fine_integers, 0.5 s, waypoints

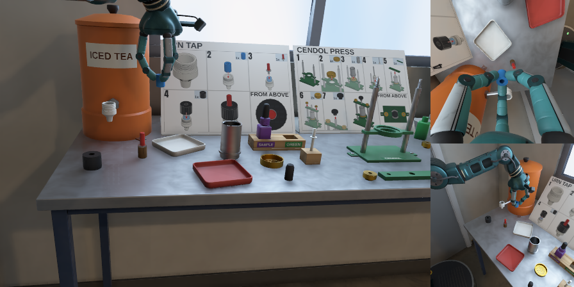R 608 -103 200, 0 0 -100, -88 47 0, 16, tips 0 -16 152, 13 8 152, -15 8 152. Base. Camera -236 -262 334, 94 2 -34, 4 -100 5
60761,-10294,20030,-16180,26920,-36,1564,0,-1606,15202,1330,768,15193,-1467,847,15207,0,0,0

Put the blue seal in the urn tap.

58360,835,18073,-17434,26189,-200,116,0,-516,14702,131,-131,14425,-269,-52,14506,11,0,4
